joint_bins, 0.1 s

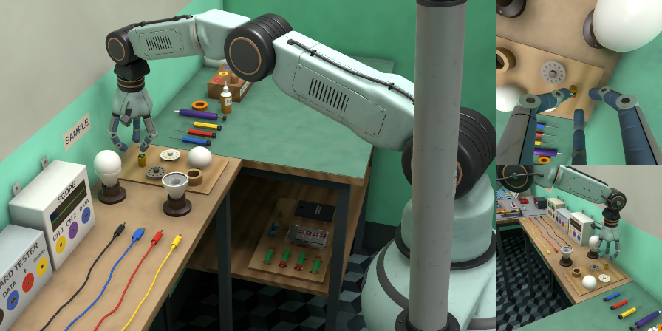R joints 1 63 38 0 68 -6, 701 -13 80, 7 0 -100, 99 9 7, 34, tips 0 -25 146, 22 13 147, -22 12 147. Torso joints 286. Camera -241 869 828, 48 -69 -54, -82 -57 0

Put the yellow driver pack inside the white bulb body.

130 129 126 128 129 126 62 128 128 128 128 128 128 128 128 128 128
